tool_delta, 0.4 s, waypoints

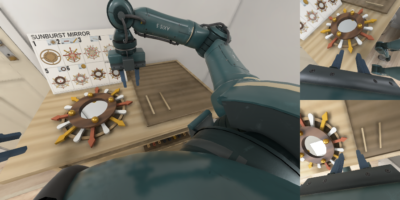R -75 237 325, -1 100 0, 97 1 25, 38. L -360 274 103, 33 70 63, 67 30 -68, 38. Base. Head -37 46. Camera 1187, 0 72 70, 100 0 0

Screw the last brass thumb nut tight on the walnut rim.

R502504500499500499500 L500500500500500500500 B500500500
